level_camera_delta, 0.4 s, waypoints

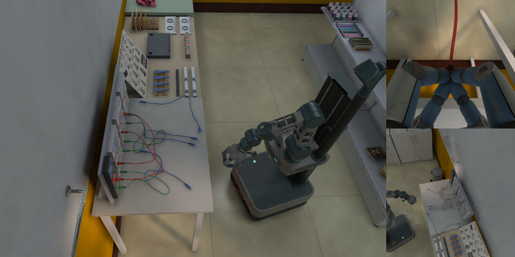R 248 1389 832, -37 93 -1, -62 -26 -74, 4, tips 0 -14 156, 14 0 156, 0 9 154, -10 0 154. Base. Camera 2189, 3 79 61, 100 -4 0

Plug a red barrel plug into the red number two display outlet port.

R500398500500500500496t500511494i482500490m500487492r514500492
